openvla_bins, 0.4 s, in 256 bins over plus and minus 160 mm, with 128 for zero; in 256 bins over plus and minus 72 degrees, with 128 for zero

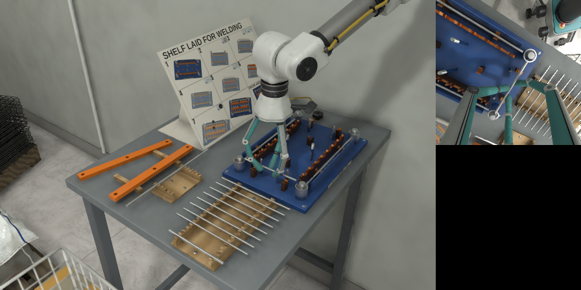R 129 55 975, 3 84 55, -63 44 -64, 20, tips 0 -3 198, 20 12 200, -20 12 200. Base. Camera 640, -3 -84 -55

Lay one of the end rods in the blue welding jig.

127 134 132 128 128 128 9 128 128 128 128 128 128 128 128 128 128 128 128
